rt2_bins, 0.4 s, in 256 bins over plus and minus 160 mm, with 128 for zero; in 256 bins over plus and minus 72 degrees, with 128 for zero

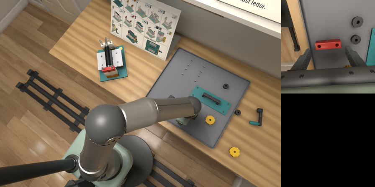R 442 -210 68, -1 0 -100, 100 -1 -1, 80. Base. Camera 267 -207 958, 17 27 -95, 54 -83 -14

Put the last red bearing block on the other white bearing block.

0 127 128 114 128 127 128 70 128 128 128
